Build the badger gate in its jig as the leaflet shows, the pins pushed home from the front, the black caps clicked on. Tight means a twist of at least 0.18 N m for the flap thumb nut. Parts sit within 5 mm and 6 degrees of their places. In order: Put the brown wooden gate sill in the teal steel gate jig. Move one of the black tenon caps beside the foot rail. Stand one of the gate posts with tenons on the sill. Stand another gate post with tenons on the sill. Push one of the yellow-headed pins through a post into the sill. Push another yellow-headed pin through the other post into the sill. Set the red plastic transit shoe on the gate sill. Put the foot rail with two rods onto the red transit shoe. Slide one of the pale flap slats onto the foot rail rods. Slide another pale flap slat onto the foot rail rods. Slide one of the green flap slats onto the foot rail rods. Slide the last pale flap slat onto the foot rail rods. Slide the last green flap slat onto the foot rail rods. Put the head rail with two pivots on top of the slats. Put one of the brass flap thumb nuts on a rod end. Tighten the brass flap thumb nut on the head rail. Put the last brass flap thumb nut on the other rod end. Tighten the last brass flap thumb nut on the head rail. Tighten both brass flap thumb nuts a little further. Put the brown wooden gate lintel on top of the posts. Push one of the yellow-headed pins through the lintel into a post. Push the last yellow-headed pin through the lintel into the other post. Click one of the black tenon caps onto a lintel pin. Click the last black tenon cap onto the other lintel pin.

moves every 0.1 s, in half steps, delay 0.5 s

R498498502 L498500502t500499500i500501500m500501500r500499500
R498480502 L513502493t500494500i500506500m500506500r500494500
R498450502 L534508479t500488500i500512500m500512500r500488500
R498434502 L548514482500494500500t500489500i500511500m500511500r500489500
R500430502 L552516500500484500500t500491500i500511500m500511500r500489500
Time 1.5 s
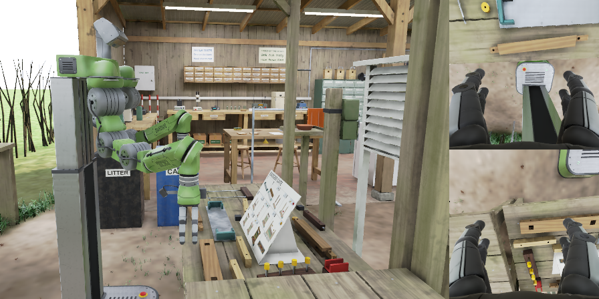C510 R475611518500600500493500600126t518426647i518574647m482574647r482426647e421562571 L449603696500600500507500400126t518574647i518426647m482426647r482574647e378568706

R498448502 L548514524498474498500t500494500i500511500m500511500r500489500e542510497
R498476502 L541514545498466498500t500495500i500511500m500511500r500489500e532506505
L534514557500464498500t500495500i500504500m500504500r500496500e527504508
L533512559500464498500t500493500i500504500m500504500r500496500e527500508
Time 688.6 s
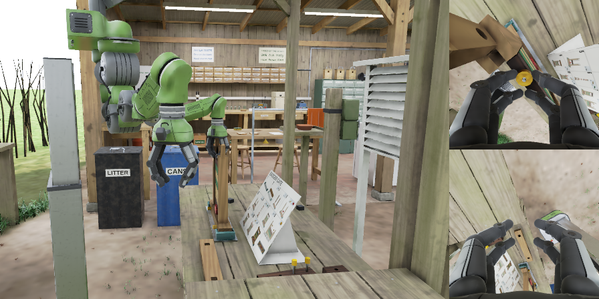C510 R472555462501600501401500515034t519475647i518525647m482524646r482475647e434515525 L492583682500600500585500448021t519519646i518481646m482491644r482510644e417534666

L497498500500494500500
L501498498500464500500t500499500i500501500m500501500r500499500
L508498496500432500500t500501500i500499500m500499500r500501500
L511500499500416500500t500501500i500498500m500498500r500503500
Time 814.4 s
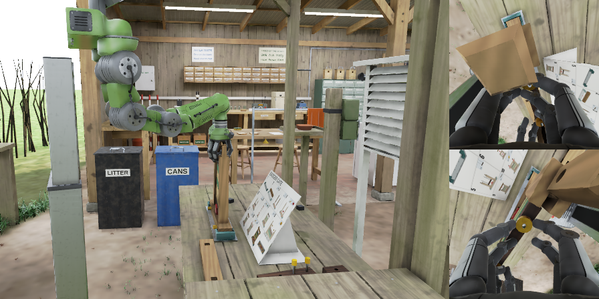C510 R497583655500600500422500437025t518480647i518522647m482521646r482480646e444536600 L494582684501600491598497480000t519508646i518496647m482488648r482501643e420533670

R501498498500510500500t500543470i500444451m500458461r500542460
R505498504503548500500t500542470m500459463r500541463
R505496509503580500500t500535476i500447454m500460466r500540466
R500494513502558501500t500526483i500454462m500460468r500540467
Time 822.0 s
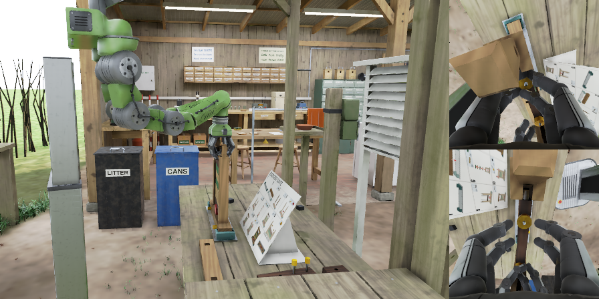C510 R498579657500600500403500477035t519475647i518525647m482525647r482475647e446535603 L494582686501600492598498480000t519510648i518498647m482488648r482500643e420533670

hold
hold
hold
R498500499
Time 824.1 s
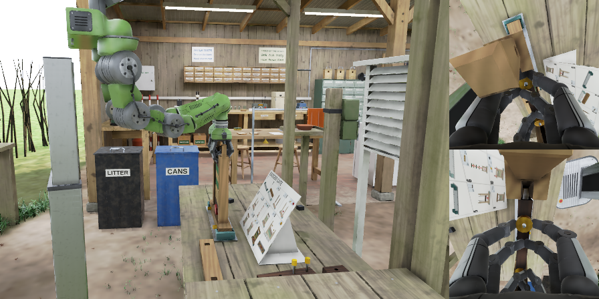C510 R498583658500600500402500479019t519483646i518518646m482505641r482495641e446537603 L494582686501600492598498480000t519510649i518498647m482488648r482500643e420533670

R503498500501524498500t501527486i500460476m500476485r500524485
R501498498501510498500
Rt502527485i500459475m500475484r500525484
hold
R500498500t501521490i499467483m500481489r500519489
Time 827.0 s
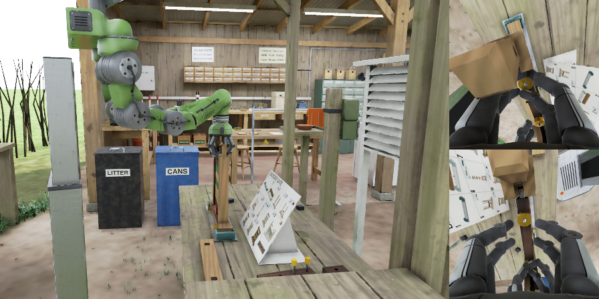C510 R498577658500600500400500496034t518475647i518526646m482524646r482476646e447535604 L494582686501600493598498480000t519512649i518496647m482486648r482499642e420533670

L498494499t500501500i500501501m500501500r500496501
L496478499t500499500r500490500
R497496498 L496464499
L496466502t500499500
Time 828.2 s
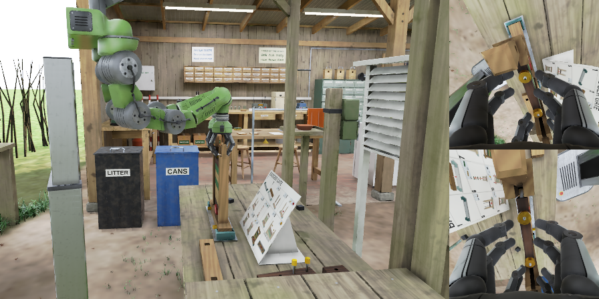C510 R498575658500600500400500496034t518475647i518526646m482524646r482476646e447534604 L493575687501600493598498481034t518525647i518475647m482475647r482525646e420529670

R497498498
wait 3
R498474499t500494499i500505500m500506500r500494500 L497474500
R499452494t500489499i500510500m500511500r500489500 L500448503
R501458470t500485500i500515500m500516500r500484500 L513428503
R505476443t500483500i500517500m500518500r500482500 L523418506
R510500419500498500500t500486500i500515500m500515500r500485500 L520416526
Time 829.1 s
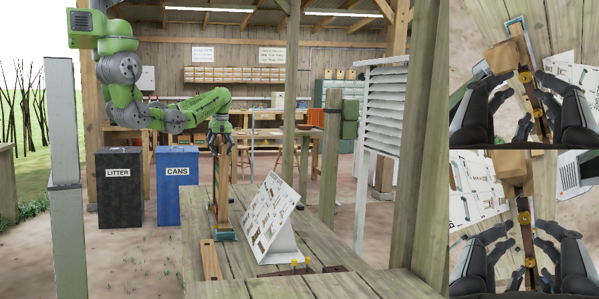C510 R498575658500600500400500496034t518475647i518526646m482524646r482476646e447534604 L493575687501600493598498480034t518525647i518475647m482475647r482525646e420529670

R512520405i500509500 L507424552
R510534401499498502500 L487438571
R507540404499498502500 L469454585
R502548410499498502500 L455478589
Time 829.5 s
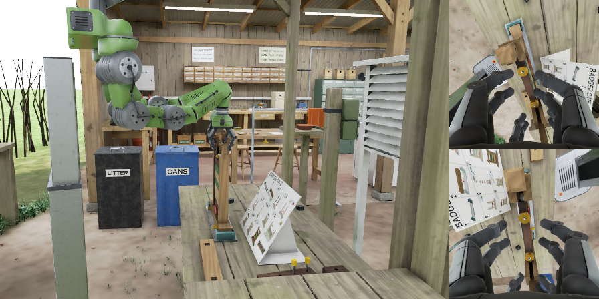C510 R499568654500600500400500496059t518462647i518537646m482537646r482463647e447530602 L496563688501600493598498480034t518525647i518475647m482475647r482525646e422523671

R497556413499498502500 L447498586
R493564418498496499500 L447524580
R491566421 L447546573
R490570423e482524481 L448560566e471530523
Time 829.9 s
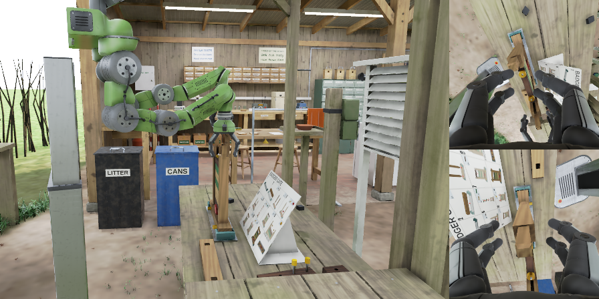C510 R501573633500600501400500495081t518451646i518548647m482549646r482451647e443534591 L496548700501600493598498480034t518525647i518475647m482475647r482525646e427509677

R490572423499498502500 L448562559
R486572425500496500500 L452554548
R484572426 L459542536
R484572426498498499500 L475522519
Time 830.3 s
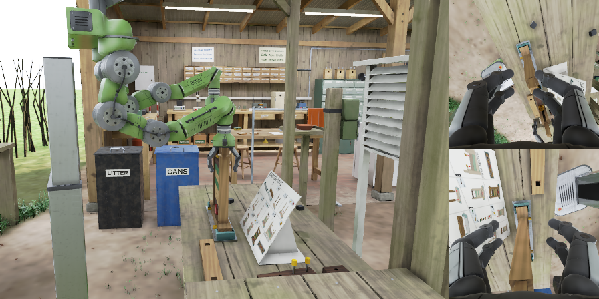C510 R500586615500600501400500493082t518451646i518548647m482549646r482451646e436543580 L486550719501600492598498480034t518525647i518475647m482475647r482525646e422508685

R486574425498498499500 L492506504
R487572426498498499500
R484572426498498499500 L500498497
R484572426498498499500
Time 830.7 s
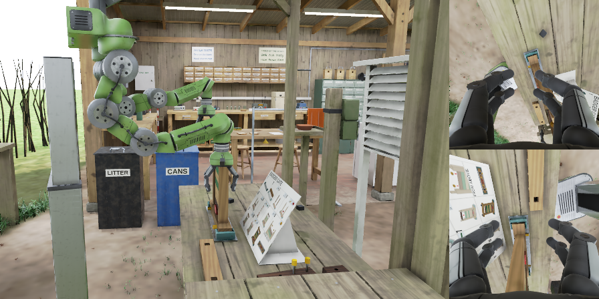C510 R498602599499600501400499491082t518451646i518548647m482549646r482451646e428549572 L475563732501600492598498480034t518525647i518475647m482475647r482525646e415515689

R486574428498498499500
R486572428500496497500
R486570430
R487562439498498499500
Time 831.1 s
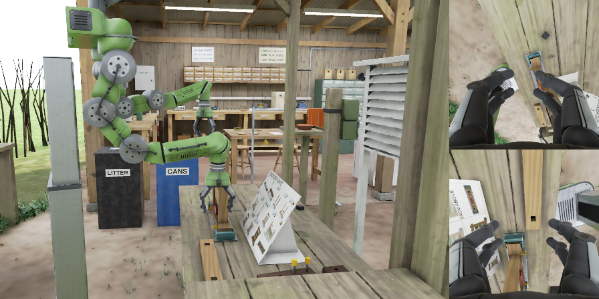C510 R494618583499600500401499489082t518451646i518549647m482549646r482451646e420555568 L474565733501600493598498480034t518525647i518475647m482475647r482525646e414517690

R490546451
R493524474
R496506492
hold
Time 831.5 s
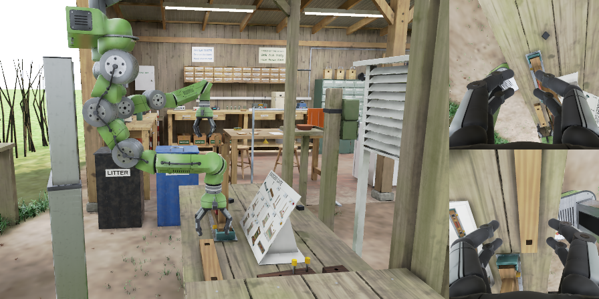C510 R491634567500600501401500487082t518451646i518549647m482549646r482451646e416559566 L474565733501600493598498480034t518525647i518475647m482475647r482525646e414517690

hold
hold
hold
R500500500
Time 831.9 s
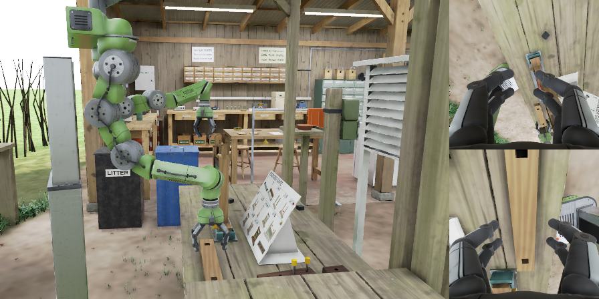C510 R490643559500600500401500486082t518451646i518549647m482549646r482451646e415561565 L474565733501600493598498480034t518525647i518475647m482475647r482525646e414517690

hold
R500500500
hold
hold
R497510500
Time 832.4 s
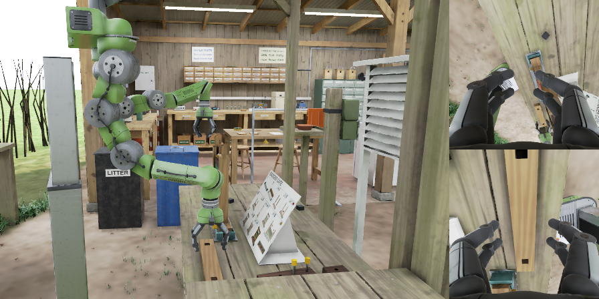C510 R489643559500600500401500486082t518451646i518549647m482549646r482451646e415561565 L474565733501600493598498480034t518525647i518475647m482475647r482525646e414517690

R497526500
R498540499
R498548499
R500550500
R500546500
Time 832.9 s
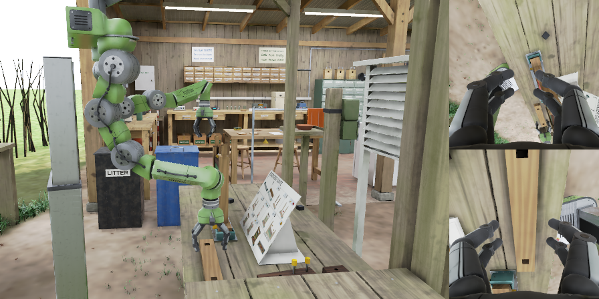C510 R490643559500600500401500486082t518451646i518549647m482549646r482451646e415561565 L474565733501600493598498480034t518525647i518475647m482475647r482525646e414517690

R498532499501498498500
R497518500
R497508500
hold
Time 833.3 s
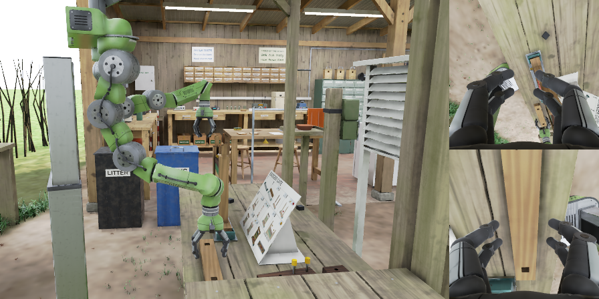C510 R489651559499600500401499486082t518451646i518549647m482549646r482451646e418562565 L474565733501600493598498480034t518525647i518475647m482475647r482525646e414517690

hold
Rt500504500i500497500m500497500r500503500
Rt500506500i500495500m500495500r500505500
Ri500495500m500495500r500505500
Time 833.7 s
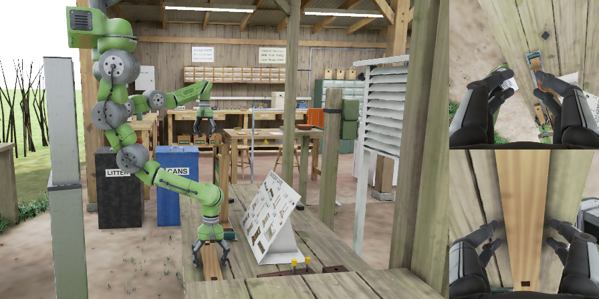C510 R490659559500600500401500486082t518451646i518549647m482549646r482451646e420563565 L474565733501600493598498480034t518525647i518475647m482475647r482525646e414517690

Rt500503500i500495500m500495500r500505500
Rt500504500i500495500m500495500r500505500
Rt500504500i500495500m500495500r500505500
Rt500505500i500495500m500495500r500505500
Rt500505500i500495500m500495500r500505500
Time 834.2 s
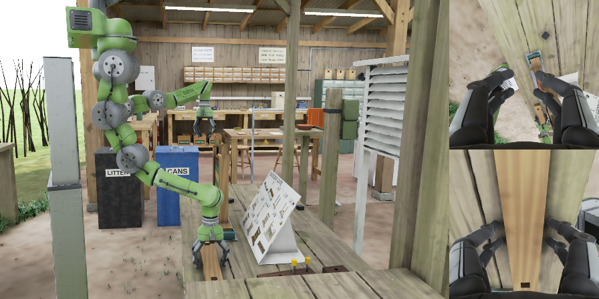C510 R490659559500600500401500486076t518454646i518546647m482547646r482453646e420563565 L474565733501600493598498480034t518525647i518475647m482475647r482525646e414517690

Rt500505500i500495500m500495500r500505500
Rt500505500i500495500m500495500r500505500
Rt500501500i500499500m500495500r500505500
Rt500509499i500486498m500486498r500514498
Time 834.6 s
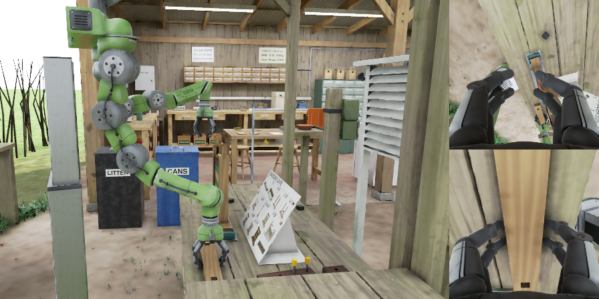C510 R490659559500600500401500486065t518459646i518540647m482541646r482459646e420563565 L474565733501600493598498480034t518525647i518475647m482475647r482525646e414517690

Rt500530490i500458484m500458484r500541484
Rt500546478i500439463m500440463r500560463
R498498499t500549472i500436455m500436455r500564455 L496498502
R498488499t501548473m500437456r500563456 L487498523
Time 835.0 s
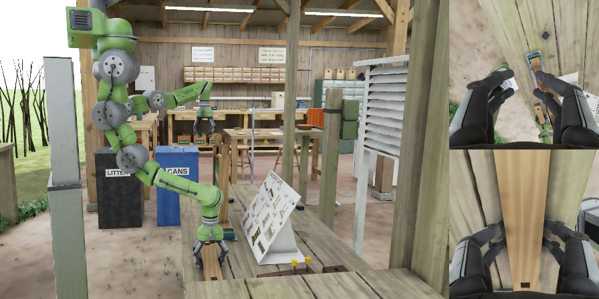C510 R490659559500600500401500486056t518465647i518536647m482535647r482465647e420563565 L474565733501600493598498480034t518525647i518475647m482475647r482525646e414517690

R498476499r500562457 L476500547
R500454500 L464500571
R498434506 L457498586
R490426528 L461498579
R485426552 L470498560
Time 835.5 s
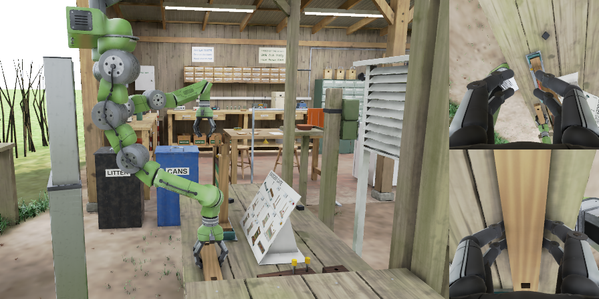C510 R489659559500600500401500486050t518468646i518534646m482534646r482467646e420563565 L473565734501600493598498480034t518525647i518475647m482475647r482525646e414517690

R481426566 L482498532
R479426575
R478428577
R478428577
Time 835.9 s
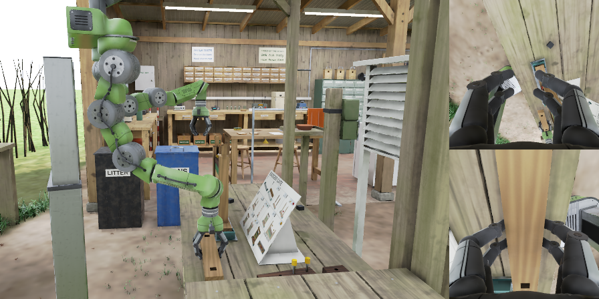C510 R489649560500600500401500486050t519468645i518534646m482534646r482467645e416562565 L466565750500600492598498480034t518525647i518475647m482475647r482525646e413514698

R479428578
R479428578
R478428579
R478428579
